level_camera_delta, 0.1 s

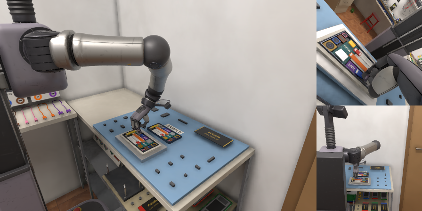R -86 437 717, -1 100 0, -81 -1 -58, 0, tips 18 37 67, 15 40 104, 5 36 62, -8 34 55. Base. Camera 486, -1 40 92, 100 2 0

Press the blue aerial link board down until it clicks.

R500502500500507500501t501500500i500500501m500500500r500500500 B500500500
